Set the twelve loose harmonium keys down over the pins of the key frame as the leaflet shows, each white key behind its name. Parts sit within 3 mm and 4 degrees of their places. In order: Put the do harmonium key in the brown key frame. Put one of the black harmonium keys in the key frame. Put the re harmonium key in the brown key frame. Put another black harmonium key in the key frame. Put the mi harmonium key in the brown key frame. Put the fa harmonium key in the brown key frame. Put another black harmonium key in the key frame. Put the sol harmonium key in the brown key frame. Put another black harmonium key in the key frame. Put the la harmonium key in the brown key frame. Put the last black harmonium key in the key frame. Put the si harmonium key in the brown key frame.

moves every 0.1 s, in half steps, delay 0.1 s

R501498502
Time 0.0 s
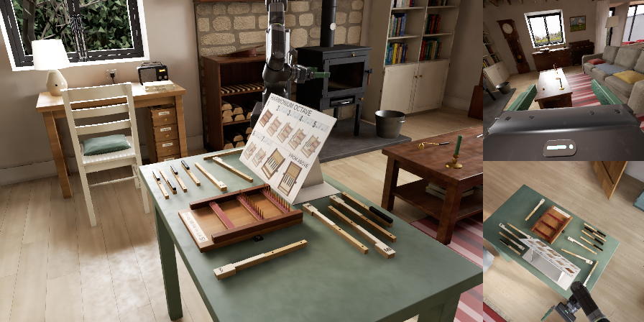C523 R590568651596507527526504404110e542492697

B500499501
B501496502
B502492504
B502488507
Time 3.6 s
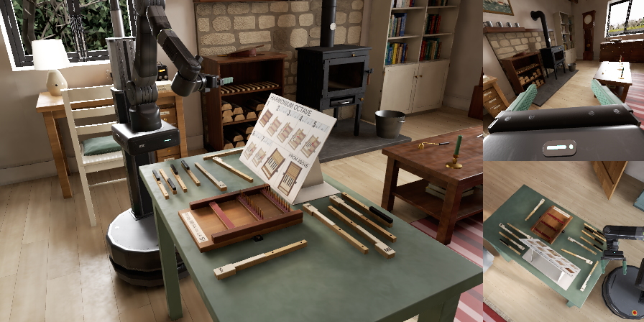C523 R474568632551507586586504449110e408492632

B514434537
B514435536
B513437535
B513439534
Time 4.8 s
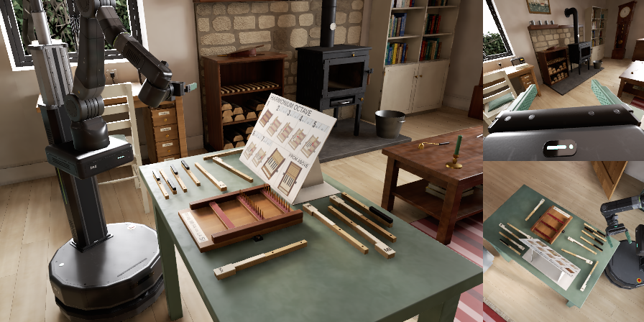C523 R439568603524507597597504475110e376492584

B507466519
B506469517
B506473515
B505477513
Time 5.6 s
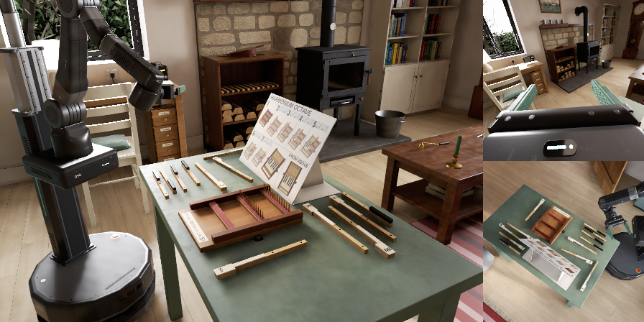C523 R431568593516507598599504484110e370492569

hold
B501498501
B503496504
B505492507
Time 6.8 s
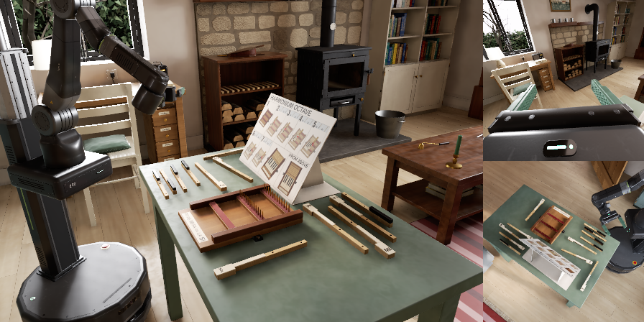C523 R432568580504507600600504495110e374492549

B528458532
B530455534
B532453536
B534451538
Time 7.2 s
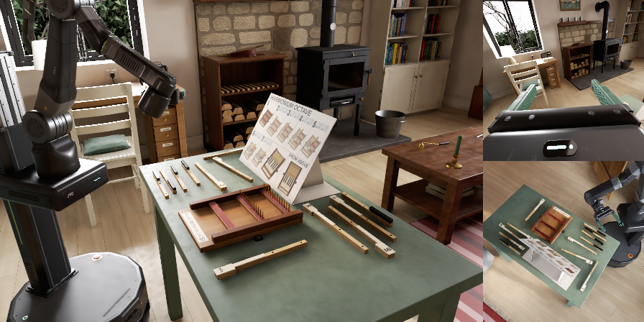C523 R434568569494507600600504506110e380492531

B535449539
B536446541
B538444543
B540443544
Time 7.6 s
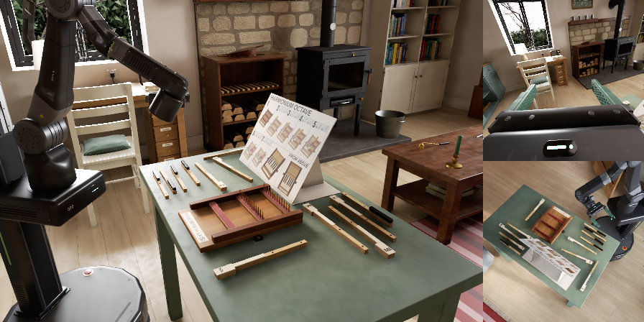C523 R438568555481507598598504519110e389492512

B540442544
B540441545
B541440546
B542440546
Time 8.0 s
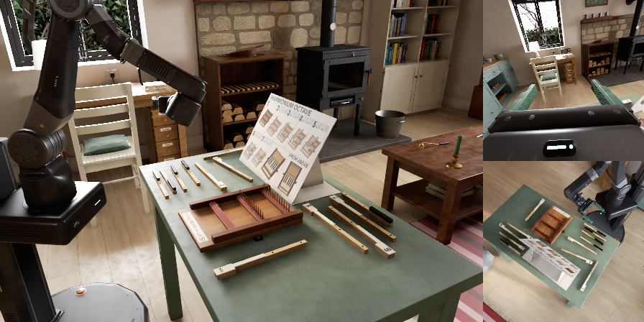C523 R445568542468507594595504532110e403492491

B542440546
B542440546
B541441546
B540442546
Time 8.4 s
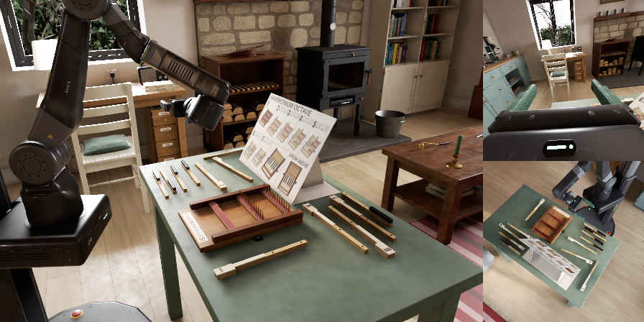C523 R455568528454507589589504545110e420492473

B540442545
B539443543
B538445542
B536447541
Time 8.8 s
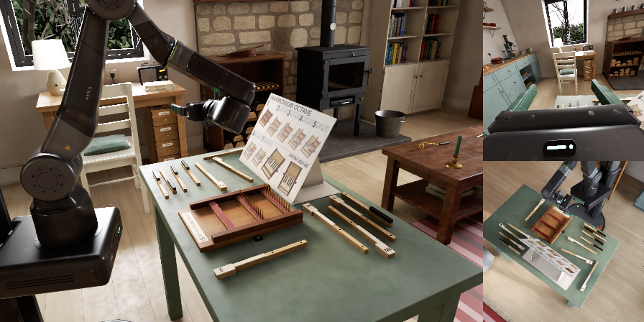C523 R465568517443507582582504557110e438492458

B535449539
B533451537
B531454536
B530456534
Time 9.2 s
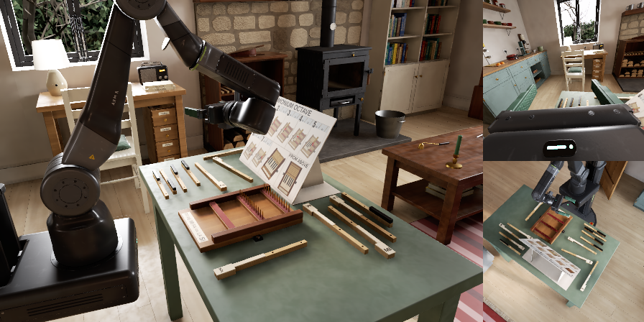C523 R475568509434507574575504566110e455492447

B528459531
B525462529
B523466526
B520469523
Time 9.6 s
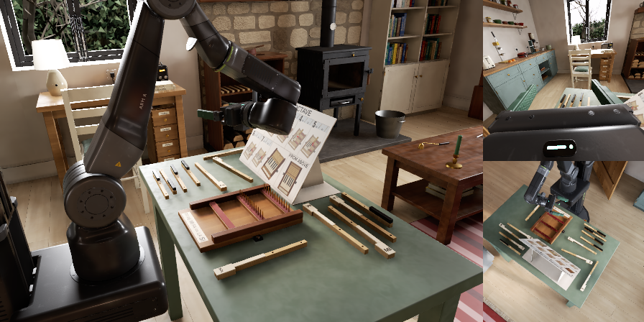C523 R483568504427507568568504573110e469492440

B518473521
B515476518
B513480515
B510484512
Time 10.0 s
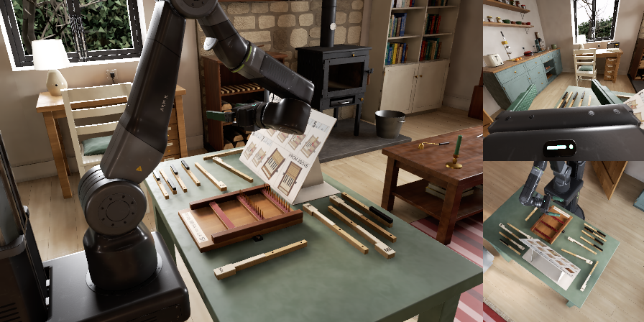C523 R488568501423507564564504577110e478492436

B508489509
B505493505
B502497502
hold
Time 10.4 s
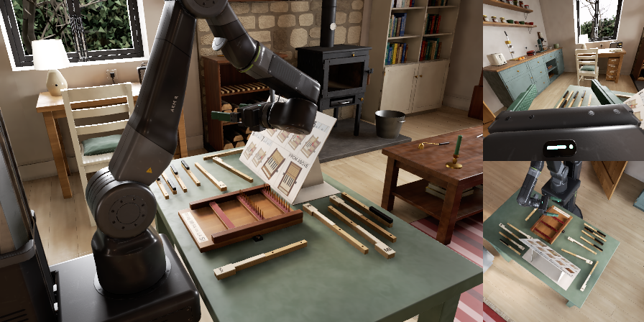C523 R490568500422507562563504578110e481492435

hold
hold
hold
R493510502497508497460
R487522506495516492460
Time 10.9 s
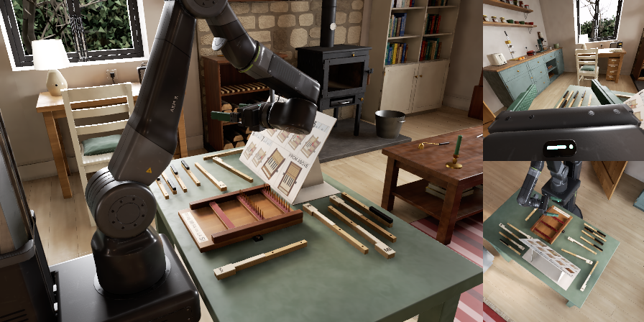C523 R490568500423507563563504577110e480492434

R480530508491526488460
R477540511486536486500
R474550514478546484500
R471556515474552482460
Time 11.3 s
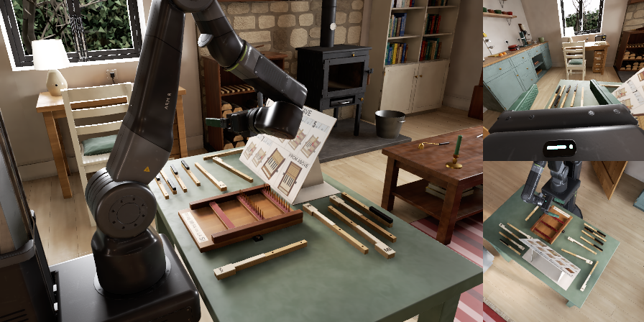C523 R486576503440520578580504560083e470487430

R470560513470554483460
R471560511466554488477
R469560508465554492500
R471560504465554496500
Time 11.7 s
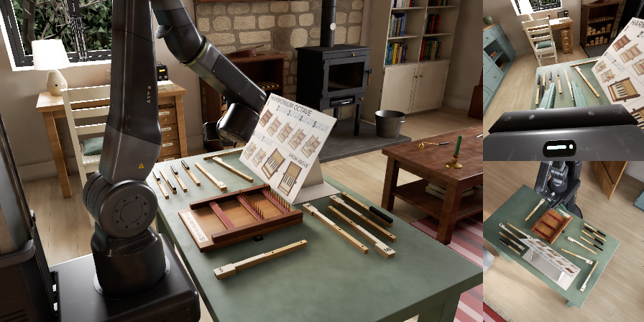C523 R479590506478544587597504522030e453482423

R470560502466556500500
R470556502467552503500
R479542499476538502500
R488526498485526501500
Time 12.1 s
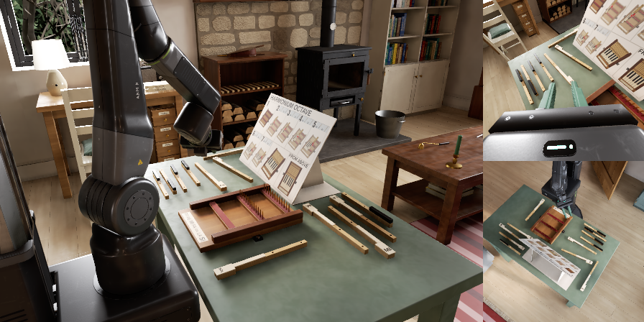C523 R472602507510564576598505482030e446481423

R492522499489520500500
R491520501492516499500
R488524498491516501500
R485524495489516502500
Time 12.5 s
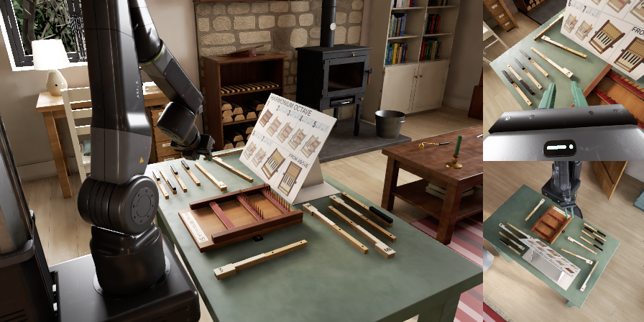C523 R470607507521570568594503467030e445482426

R485528499489524500500
R482538502489538500500
R480536503490540503500
R485526499492532505500
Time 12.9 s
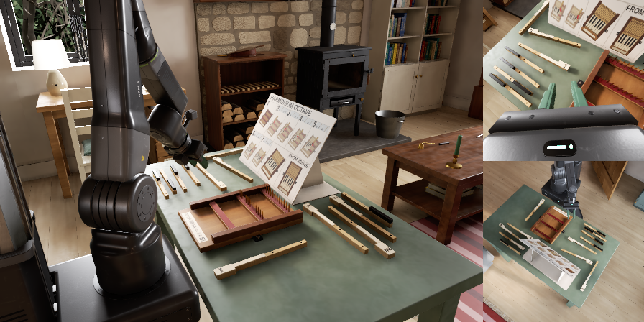C523 R466615507534576555584500447030e443484437

R493514495494520504500
hold
hold
R501500498500500500500
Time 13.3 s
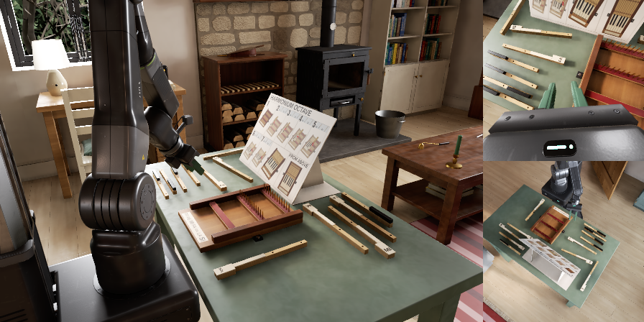C523 R465617506539579548577500436030e443485440

hold
hold
R502500513500492500489
R502502529500482500500
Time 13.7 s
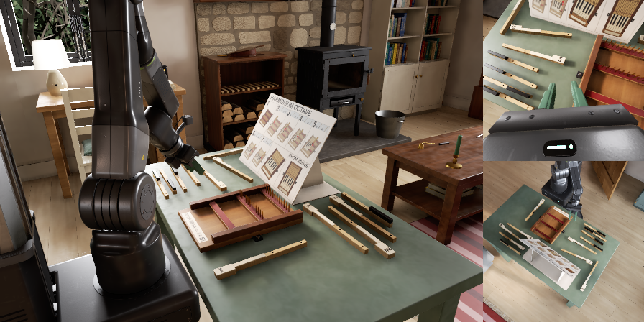C523 R465618508538579548579500438030e443485441

R502506541501472498500
R502508554501460496500
R498508576506448496500
R496508592510444495500
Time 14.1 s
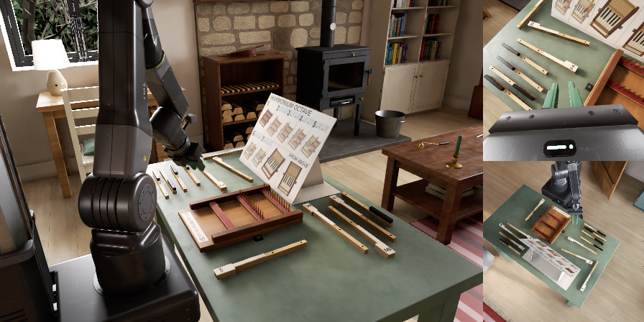C523 R465619520524577559593499464019e447488448

R494508587511450500500
R493506572509460503500
R494502564509466503500
R493502568508460501500
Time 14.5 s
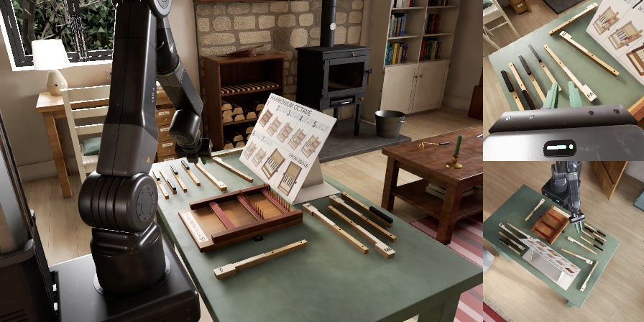C523 R463622538502573569600501496019e452493458

R495502573508448496500
R499504568505440493500
R500502558500438489500
R503502552495440483500
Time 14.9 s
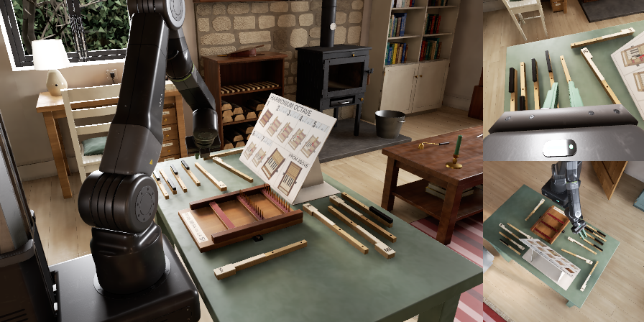C523 R462623553475572565592496539019e457500469

R504502548492440480500
R505504546489442477500
R506504547486446474500
R506504547484448469500
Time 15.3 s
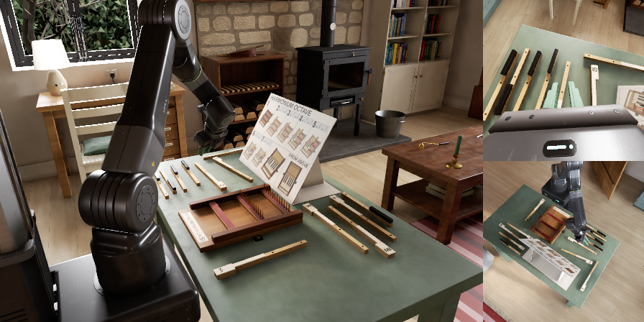C523 R464624564463582545564487576019e457508479

R508504548481450465500
R510504550479454463500
R511506553480456461500
R512506555483456458500
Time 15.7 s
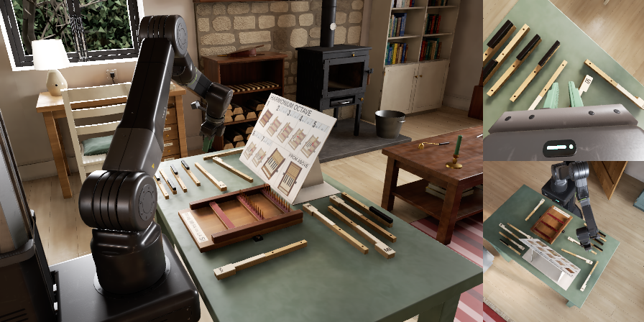C523 R466625576477595519528488595019e452519491

R512506562484456456500
R510508565485456459500
R511512570489454460500
R512514568494452464500
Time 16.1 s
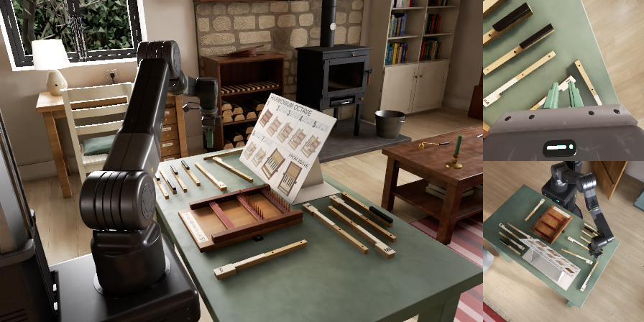C523 R469628591504600504490496599019e445536504

R508516560498452471500
R505516546500458481500
R502516529504468489500
R502512513505480493500
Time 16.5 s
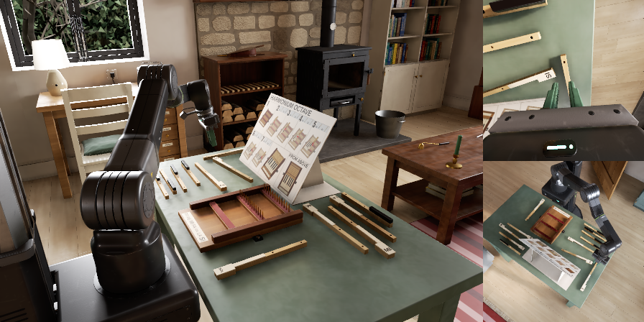C523 R470632602518598507460500592019e441549510

hold
R501500498500498500500
R499498497
hold
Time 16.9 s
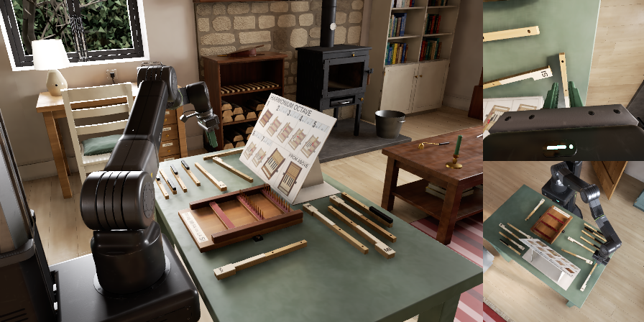C523 R470633602519598509456501590019e441549510

R498508499
R500526500502498501500
R502540501
R503540499
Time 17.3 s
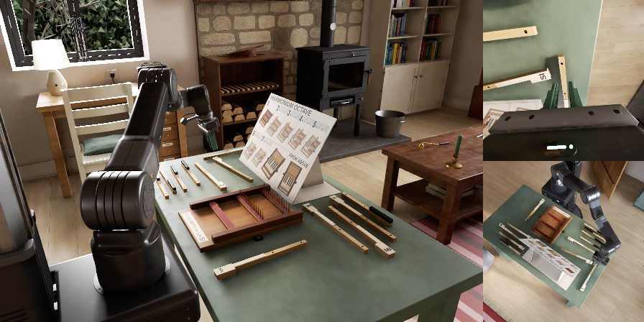C523 R470638603519598509455500589019e441552511

R500534500
R501522498
R501512498
hold
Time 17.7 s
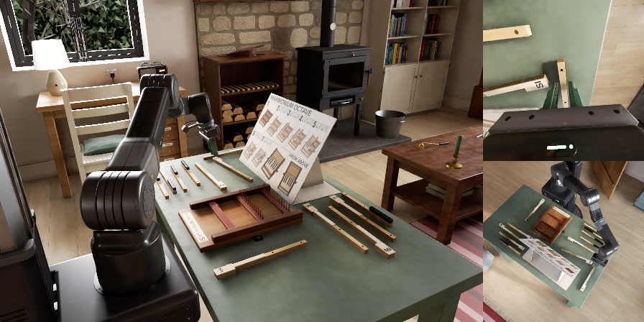C523 R471644603519598509455500590019e441555512

hold
R499496497500500500481
R499498497
hold
hold
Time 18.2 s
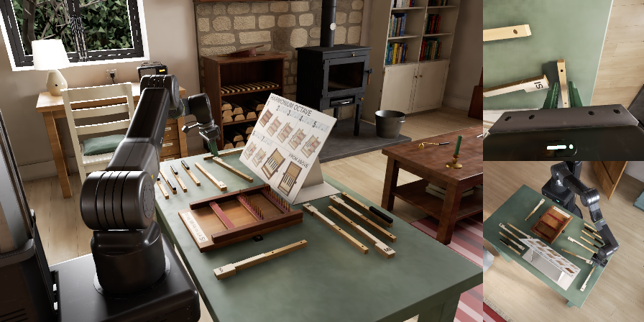C523 R471644603518598509455500590012e441556512

hold
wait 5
R499494496
hold
hold
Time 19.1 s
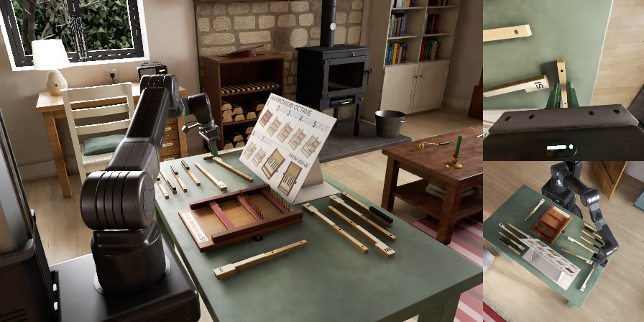C523 R471644603518598509455500590011e441555512

hold
R499486496501498498500
R503472491501496498500
R507462479500486500500
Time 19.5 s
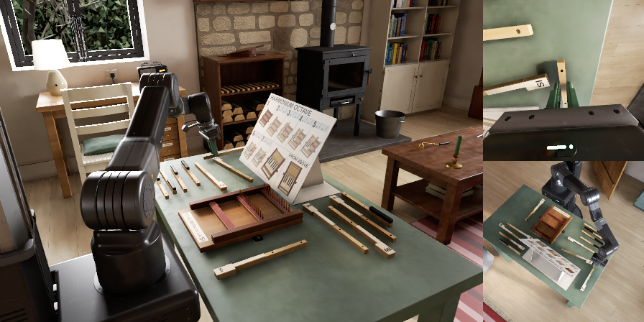C523 R471641602519598510454500589011e441552511

R512458468499476502500
R515458459499466502500
R519464454499456502500
R522468446497450501500
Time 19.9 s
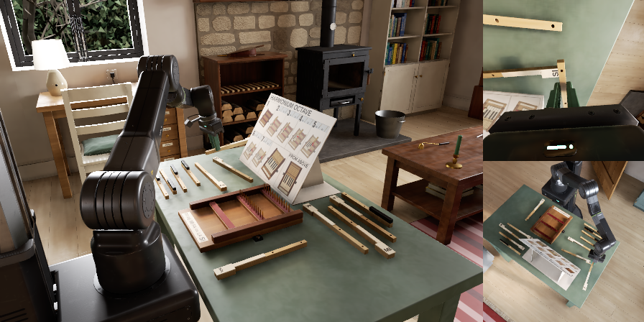C523 R475633594514598514433500574011e445537504

R521472442497446501500
R524474439499446502500
R524478439499446502500
R523480436500444500500
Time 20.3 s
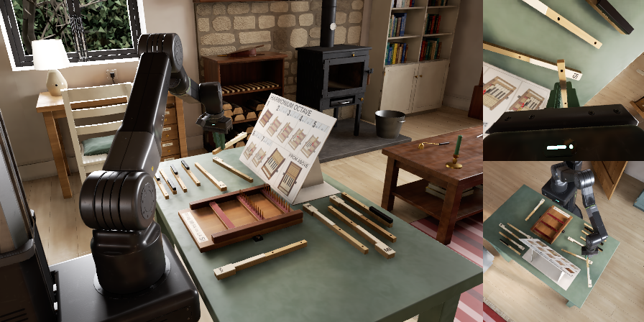C523 R480628581506598517408499540011e450523495

R523482436500444500500
R523482436500446500500
R523486436501446498500
R524488434501444498500
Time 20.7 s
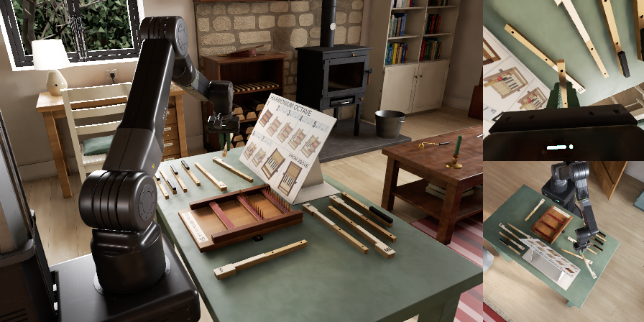C523 R485624567499598519400499498011e455514486

R524488434499444497500
R522488433499444497500
R522490433501444498500
R524490434500444500500
